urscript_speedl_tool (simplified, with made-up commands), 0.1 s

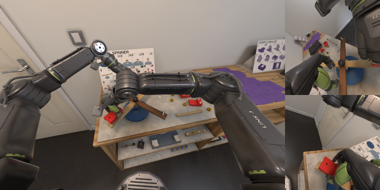R -134 368 258, 3 100 -3, -84 4 54, 26, tips 15 18 124, 15 73 125, 6 45 63, -10 43 56, -22 42 51. L -88 337 414, 0 100 0, -100 0 7, 43, tips 15 -18 125, 24 -75 125, 6 -75 126, -10 -41 65, -22 -39 59. Base. Head 3 44. Camera 517, 0 69 72, 100 0 0

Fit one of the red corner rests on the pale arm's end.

right: speedl(in_tool([0.000, -0.006, 0.026, 0.00, 0.00, 0.00]), a=5)
right: rq_move(227)
right: set_thumb([0.000, 0.000, 0.000])
right: set_index([0.000, 0.000, 0.000])
right: set_middle([0.000, 0.000, 0.000])
right: set_ring([0.000, 0.000, 0.000])
right: set_little([0.000, 0.000, 0.000])
left: speedl(in_tool([0.000, 0.000, 0.000, 0.00, 0.00, 0.00]), a=5)
left: rq_move(141)
left: set_thumb([0.000, 0.000, 0.000])
left: set_index([0.000, 0.000, 0.000])
left: set_middle([0.000, 0.000, 0.000])
left: set_ring([0.000, 0.000, 0.000])
left: set_little([0.000, 0.000, 0.000])
set_base([0.000, 0.000, 0.00])
set_head([0.00, 0.00])
